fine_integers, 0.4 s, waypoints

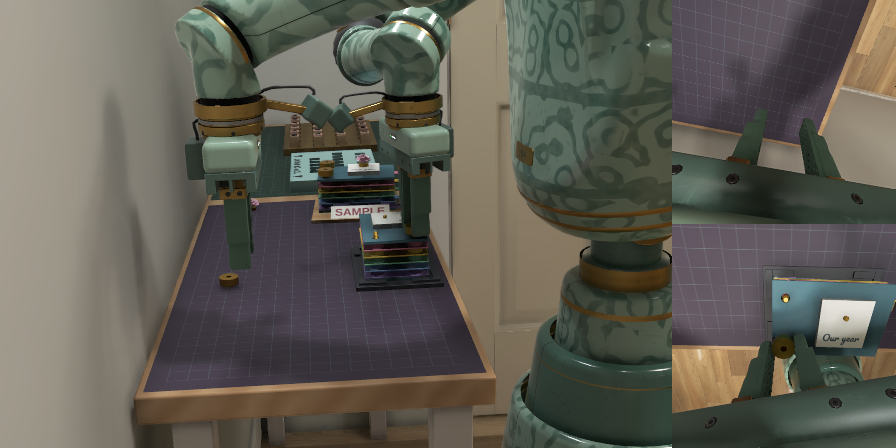R 335 123 75, -1 0 -100, 12 -99 0, 23. L 551 271 112, 0 -1 -100, 14 99 -1, 36. Base. Camera 589 1147 406, -15 -94 -30, -98 17 -5
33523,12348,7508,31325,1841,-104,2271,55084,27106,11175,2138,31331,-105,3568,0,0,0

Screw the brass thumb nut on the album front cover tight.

33629,12328,7510,28625,-12789,-114,0,55096,27086,11181,2139,31332,-102,3568,1,3,3
